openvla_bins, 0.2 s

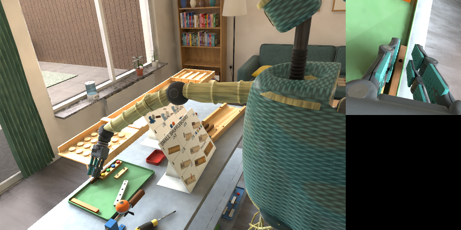R -429 314 1414, -26 96 -14, -86 -16 48, 24. Base. Camera 928, -8 -89 -44

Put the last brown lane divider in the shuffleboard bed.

128 131 129 128 128 128 55 128 128 128
